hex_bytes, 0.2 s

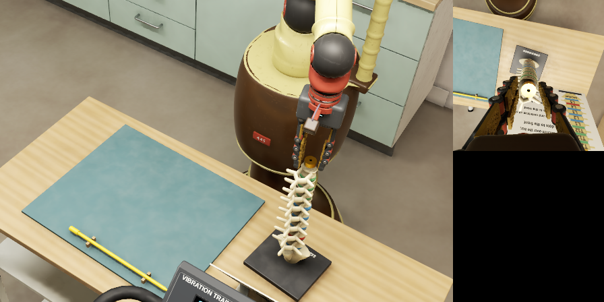R 235 1035 998, 0 100 1, 94 1 -34, 37. Base. Camera 1417, 4 72 70, 100 -5 0

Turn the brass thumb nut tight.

800800800800800800E47800800800
